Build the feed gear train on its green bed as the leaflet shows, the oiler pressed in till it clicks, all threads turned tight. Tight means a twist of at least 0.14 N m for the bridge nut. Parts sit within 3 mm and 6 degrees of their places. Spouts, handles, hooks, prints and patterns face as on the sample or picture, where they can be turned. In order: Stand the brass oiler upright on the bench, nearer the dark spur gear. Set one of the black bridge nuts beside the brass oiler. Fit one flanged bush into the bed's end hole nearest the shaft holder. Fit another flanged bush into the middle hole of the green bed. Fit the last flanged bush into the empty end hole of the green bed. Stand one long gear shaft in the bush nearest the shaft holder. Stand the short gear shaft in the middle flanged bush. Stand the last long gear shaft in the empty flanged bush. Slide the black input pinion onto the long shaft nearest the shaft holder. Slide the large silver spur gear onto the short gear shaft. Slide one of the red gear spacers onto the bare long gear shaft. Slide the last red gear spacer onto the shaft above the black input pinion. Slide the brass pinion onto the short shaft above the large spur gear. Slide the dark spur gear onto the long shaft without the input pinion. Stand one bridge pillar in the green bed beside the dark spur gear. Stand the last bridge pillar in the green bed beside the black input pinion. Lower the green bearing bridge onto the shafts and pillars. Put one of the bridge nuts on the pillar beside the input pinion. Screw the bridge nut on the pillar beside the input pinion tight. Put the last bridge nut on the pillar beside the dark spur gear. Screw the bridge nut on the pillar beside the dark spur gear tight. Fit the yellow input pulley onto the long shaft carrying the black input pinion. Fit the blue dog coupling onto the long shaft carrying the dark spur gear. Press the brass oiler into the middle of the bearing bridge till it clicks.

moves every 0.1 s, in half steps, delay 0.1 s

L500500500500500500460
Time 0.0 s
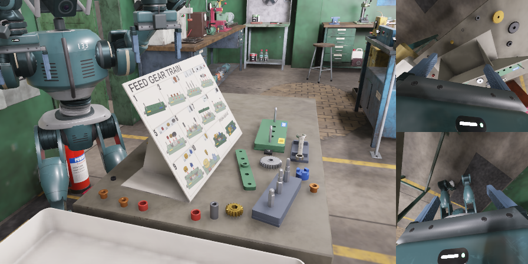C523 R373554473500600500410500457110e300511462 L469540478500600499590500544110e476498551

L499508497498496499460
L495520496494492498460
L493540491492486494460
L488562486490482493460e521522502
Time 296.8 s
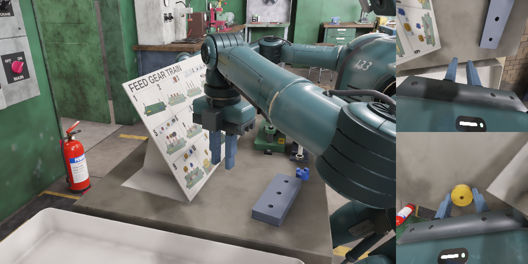C523 R486606526501600501535501406045e561543528 L510577389500600500578500438022e541538322

R518464503500492500500
R543452505500488500500
R571450511500484500500
R594460514500480500500
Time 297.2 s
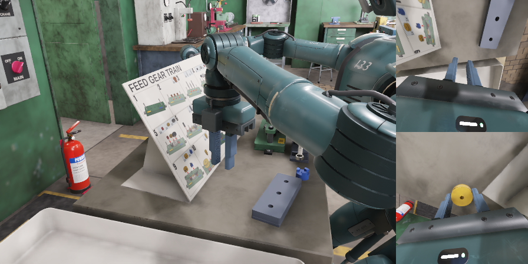C523 R495597527500600502543502410045e568537538 L510577389500600500578500438022e541538322

R606472517500476500500
R608480518500474500500e593478572
R609482516498474499500e592482561
R609482516499472497500
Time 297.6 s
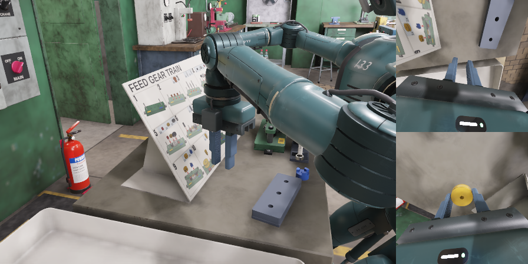C523 R514593530499600502556502417045e583533550 L510577389500600500578500438022e541538322

R609482509499470497500
R608480496501470498500
R598480470501470498500
R580478440501468498500
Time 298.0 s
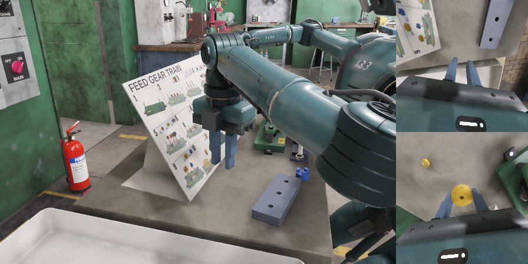C523 R538588528499600501574502433045e606533561 L510577389500600500578500438022e541538322

R558478414499468497500
R540480400499470497500e477476488
R528482392498470499500e456468477
R522484392500472500500e445466470
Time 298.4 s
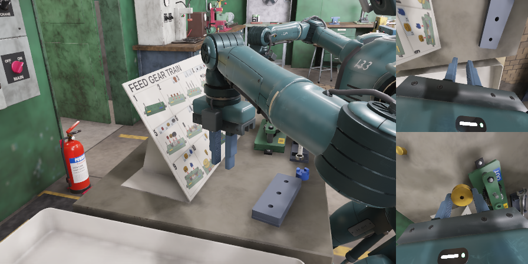C523 R548584509499600501587501451045e603528559 L510577389500600500578500438022e541538322

R520484391500472500500
R520484391498474499500
R520488398498478499500
R519498410498480499500
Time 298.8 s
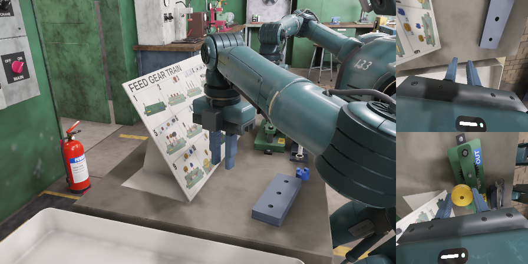C523 R552581486499600501595501468045e589522551 L510577389500600500578500438022e541538322

R515508435498484499500
R507514462498488499500
R503514484500492500500e487498490
R500510496e495498496
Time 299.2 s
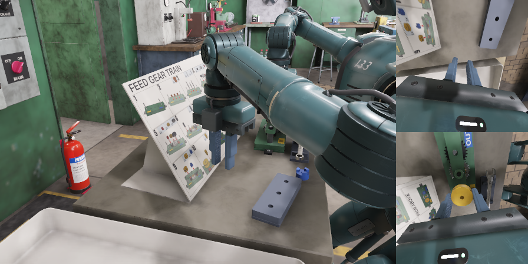C523 R554583476499600501597501477045e582521545 L510577389500600500578500438022e541538322

R500506500e500498500
hold
hold
hold
R500500500500498500500
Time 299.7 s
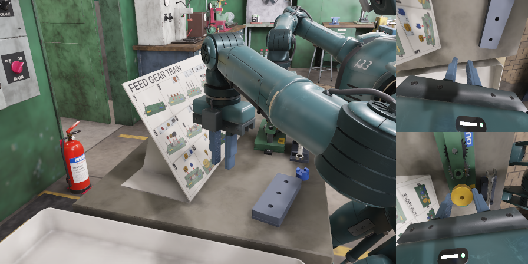C523 R554584476499600501597501478045e582521545 L510577389500600500578500438022e541538322

R498504499500494500500
R497508501500492500500
R499510502
R500510500
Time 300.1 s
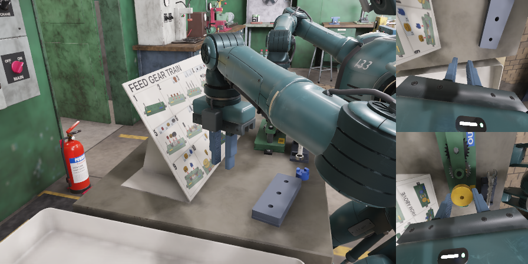C523 R553585476499600501598501482045e581522545 L510577389500600500578500438022e541538322

R500512500
R500512500
R502514501
R502516501
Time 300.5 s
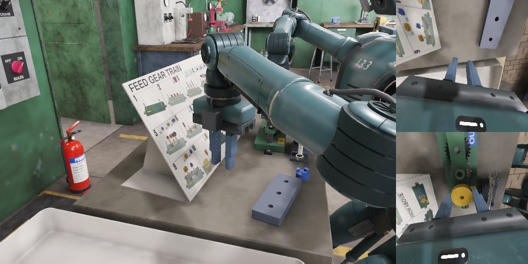C523 R553587476499600501598501482045e581522545 L510577389500600500578500438022e541538322

R502518501
R500520500
R500520500
R502520501
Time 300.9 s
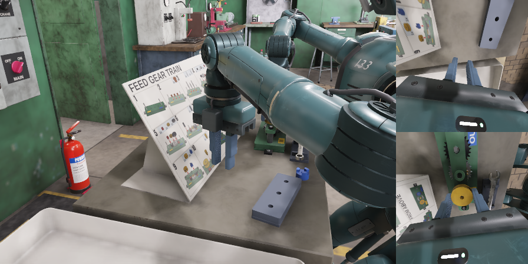C523 R553589476499600501598501482045e581523545 L510577389500600500578500438022e541538322

R502520501
R502522501
R499500502500500500500
hold
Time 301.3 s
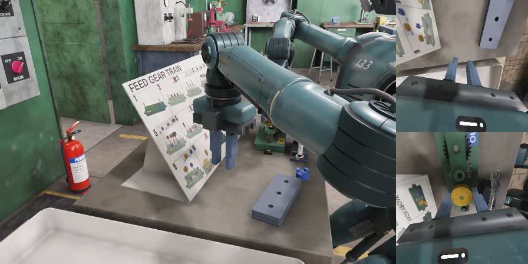C523 R553590476499600501598501482045e580524545 L510577389500600500578500438022e541538322

R500500500500500500500
hold
hold
hold
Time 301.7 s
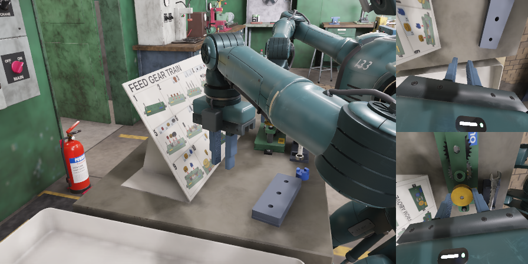C523 R553590476499600501598501482045e580524545 L510577389500600500578500438022e541538322

R500500500500500500511
R502500501
hold
hold
hold
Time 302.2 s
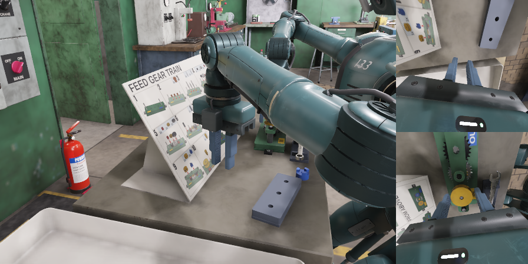C523 R553590476499600501598501482056e580524545 L510577389500600500578500438022e541538322

R500492500
R500480500
R501472492500498500500
R502472479500494500500
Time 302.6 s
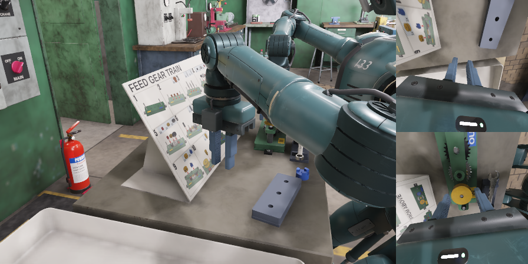C523 R553586476499600501598501482056e581522545 L510577389500600500578500438022e541538322

R508482456501490498500
R512496427500486500500
R517510405500482500500
R518520397498480499500e436488410
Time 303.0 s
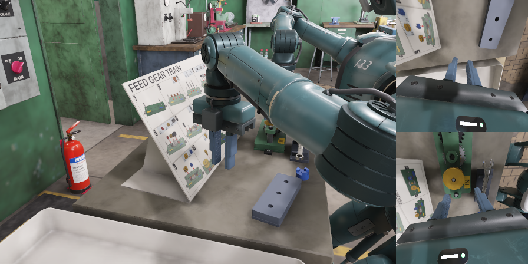C523 R555585462499600501600501492056e571519534 L510577389500600500578500438022e541538322

R519524395498480499500
R519524393500478500500
R519524393500478500500
R518526397498480499500
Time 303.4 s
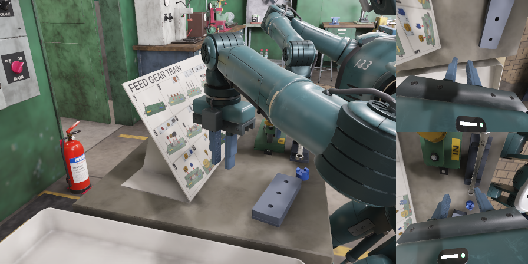C523 R559590439499600501600501507056e559519512 L510577389500600500578500438022e541538322

R515528413498482499500
R512530431498482499500
R507526457499486502500
R502522479499490502500
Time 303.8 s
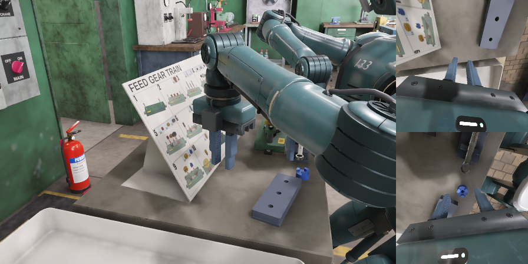C523 R561595425500600501598500519056e555522498 L510577389500600500578500438022e541538322

R501516494
R500510500
hold
hold
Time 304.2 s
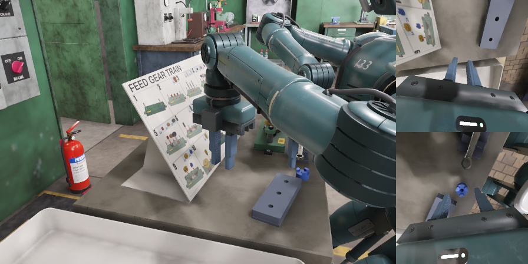C523 R562598424499600501598501522056e554524495 L510577389500600500578500438022e541538322

R500502500500500500486
R500514500
R500526500
R500534500
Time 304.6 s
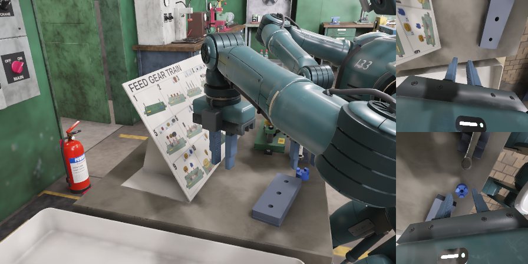C523 R562601424499600501598501522042e553525495 L510577389500600500578500438022e541538322

R499534502
R500526500
R500514500
hold
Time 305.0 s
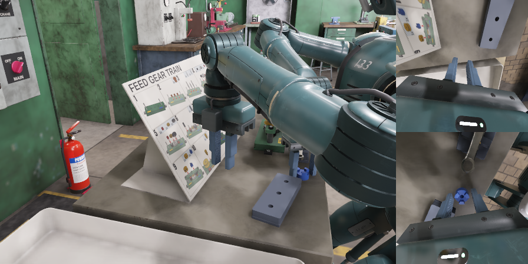C523 R562606424499600501598501522042e552528494 L510577389500600500578500438022e541538322

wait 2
R500500500500500500460
R500500500500500500460
R500500500500500500460
R500500500500500500467
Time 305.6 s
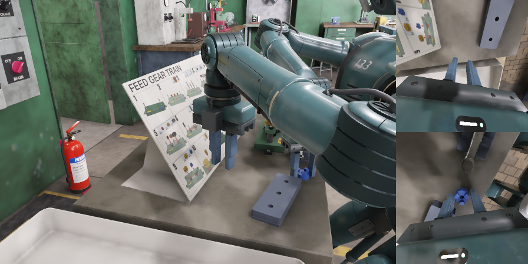C523 R562606424499600501598501522031e552528494 L510577389500600500578500438022e541538322

hold
hold
R500492500500502500500
R499478502500508500500
R498458514500516500500
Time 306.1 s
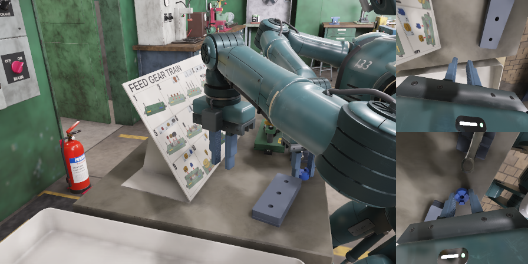C523 R562605424499600501598501521030e553527494 L510577389500600500578500438022e541538322

R499438534500526500500
R498432560498534499500
R496440585500540500500e536458594
R496456602500546500500e547466605
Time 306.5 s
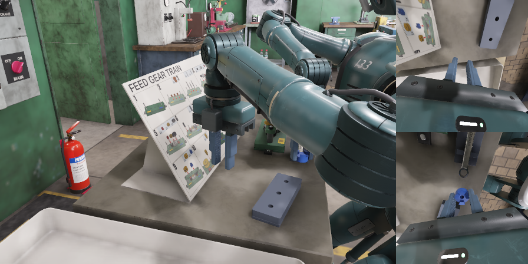C523 R561593433499600500600501500030e558519508 L510577389500600500578500438022e541538322

R495466609501550498500e556476609
R496472611501552498500
R496472611503554499500
R496472611502554501500
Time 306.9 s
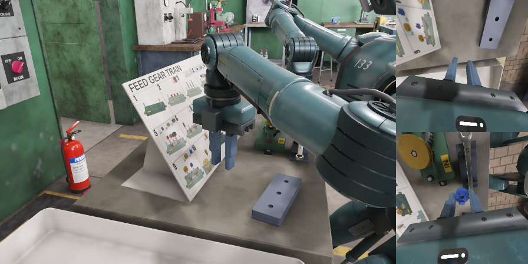C523 R561586456499600500593501464030e572515532 L510577389500600500578500438022e541538322

R494472611500554500500
R494472612500552500500
R495476613503550499500e597512574
R495486604503544499500e588518559
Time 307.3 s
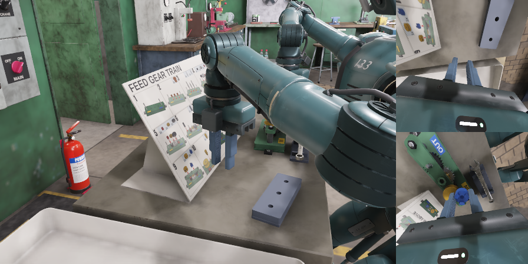C523 R560580479499600499573500432030e592518550 L510577389500600500578500438022e541538322

R495504589501540498500e572526546
R496520566500534500500
R497526533502526501500
R500522511502516501500
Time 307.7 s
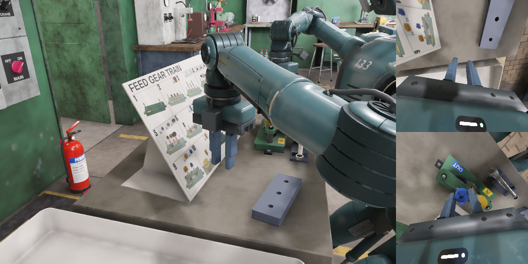C523 R560581496499600500552500414030e603523558 L510577389500600500578500438022e541538322

R499514502
R499506502500502500500
R500502500
hold
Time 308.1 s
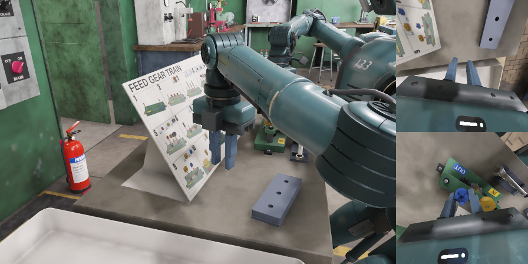C523 R560584497499600500547501412030e603523558 L510577389500600500578500438022e541538322

hold
R500502500
R500506500500498500500
R500508500
R500510500500498500500
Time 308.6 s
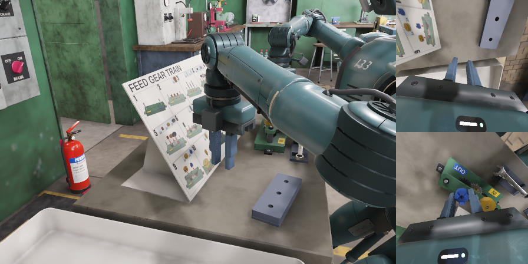C523 R560585496499600500548501412030e602524558 L510577389500600500578500438022e541538322

R500510500
R502512501
R502512501
R500512500
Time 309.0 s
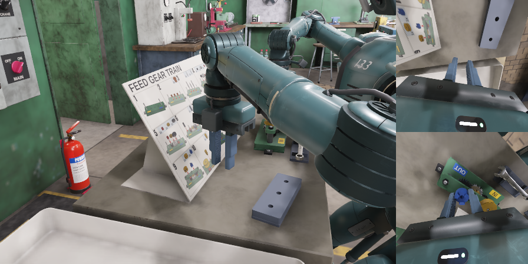C523 R560587497499600500549501413030e602525558 L510577389500600500578500438022e541538322

R500512500
R500514500
R500516500
R500516500
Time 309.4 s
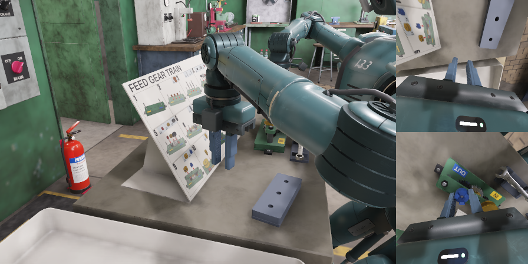C523 R560589496499600500549501413030e602526558 L510577389500600500578500438022e541538322

R500514500
R500516500
R500520500
R500526500
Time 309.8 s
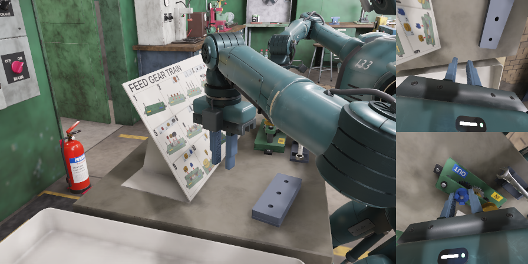C523 R560590496500600501549501413030e601526558 L510577389500600500578500438022e541538322

R499500502
hold
hold
hold
hold
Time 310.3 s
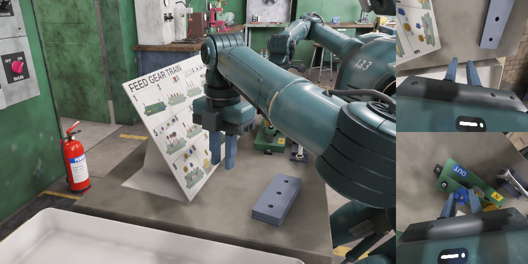C523 R560590497499600500549501413030e602527558 L510577389500600500578500438022e541538322

hold
R501500498500500500510
hold
hold
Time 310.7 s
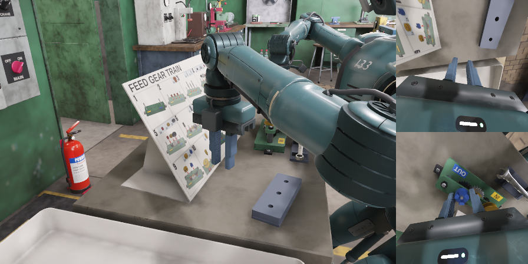C523 R560590496499600500549501413040e601526558 L510577389500600500578500438022e541538322

hold
R499494502
R500484500
R499474502500502500500
R498466506500504500500
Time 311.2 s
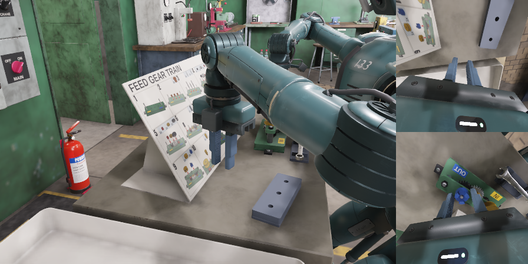C523 R560588496499600500548501413040e602525558 L510577389500600500578500438022e541538322

R491468520500508500500
R482478542500516500500
R470492565500522500500
R462502584501526498500
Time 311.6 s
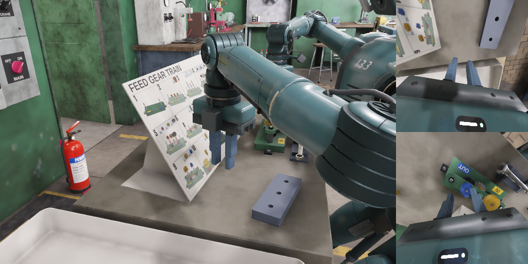C523 R557582503499600500541501409040e607526560 L510577389500600500578500438022e541538322

R460508594501528498500e531518513
R459512596500532500500e528518512
R459512598502534501500e520514509
R459514598502534501500
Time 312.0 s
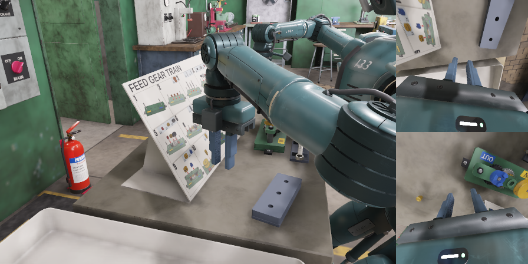C523 R549584522500600500520500402040e613530563 L510577389500600500578500438022e541538322

R458512595502534501500
R458514595502534501500
R458518593502534501500
R461526588500532500500
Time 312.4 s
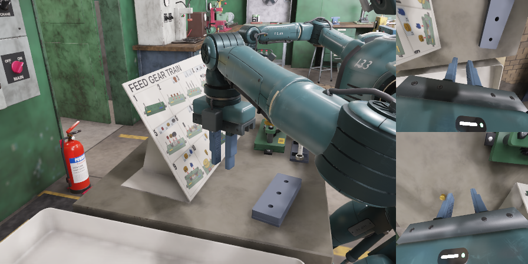C523 R541587543501600501495501400040e612533563 L510577389500600500578500438022e541538322

R467532573502528501500
R479538550502524501500
R488536528501520503500
R493526510499514502500
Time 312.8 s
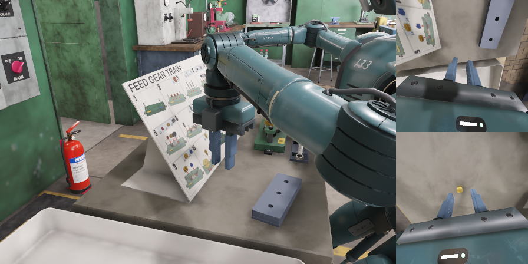C523 R536593556501600501477501403040e610535563 L510577389500600500578500438022e541538322

R497516503500508500500
R498510499
Re501492498
hold
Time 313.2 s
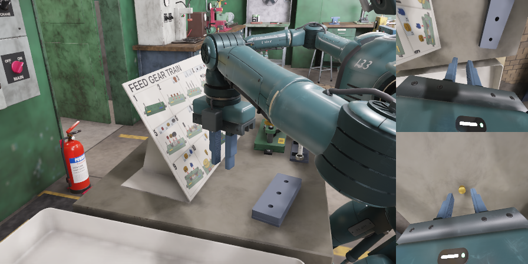C523 R535597557501600501470501405040e609535563 L510577389500600500578500438022e541538322

hold
hold
R501512498500500500489
R501524498
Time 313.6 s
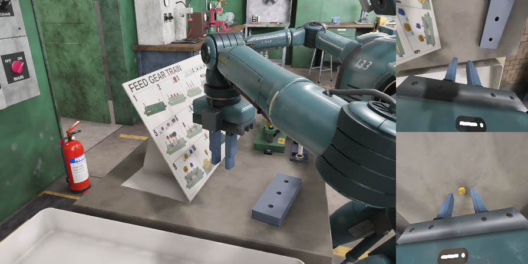C523 R535597557500600501470501404038e609535563 L510577389500600500578500438022e541538322

R500532500
R500530500
R500520500
R500512500
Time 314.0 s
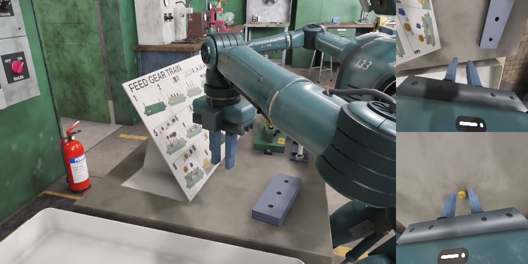C523 R535603557501600501470501404029e608537563 L510577389500600500578500438022e541538322

hold
hold
hold
R500498500500500500471
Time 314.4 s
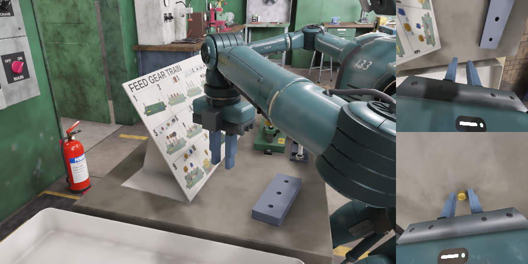C523 R535604557500600501470501404029e608537563 L510577389500600500578500438022e541538322

hold
R500500500
hold
hold
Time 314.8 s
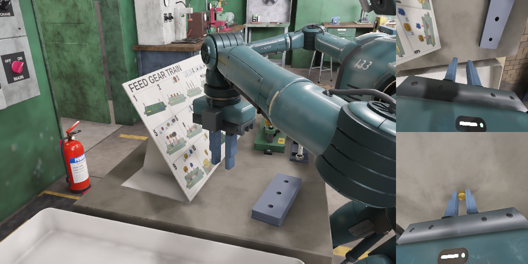C523 R535604557500600501470501404016e608537563 L510577389500600500578500438022e541538322

hold
R502494496500496500500
R501482492500492500500
R505468474500482500500
R513462445500470500500
